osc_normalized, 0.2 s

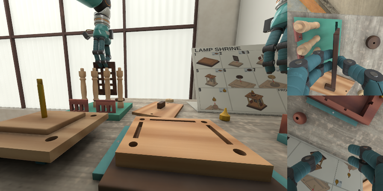R 400 -404 152, 0 0 -100, -22 98 0, 45, tips 0 -32 145, 12 30 146, -12 30 146. L 650 91 187, 0 0 -100, 97 -26 0, 1, tips 0 10 144, 12 -9 146, -12 -9 146. Base. Camera 183 -12 116, 98 -14 -14, -14 -99 0

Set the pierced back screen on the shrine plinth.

[0.000, 0.000, 0.000, 0.000, 0.000, 0.000, 0.28, 0.000, 0.000, 0.000, 0.000, 0.000, 0.000, 0.000, 0.000, 0.000, -0.103, -0.227, 0.056, 0.000, 0.011, 0.001, 1.00, 0.000, 0.000, 0.000, 0.000, 0.000, 0.000, 0.000, 0.000, 0.000, 0.000, 0.000, 0.000]
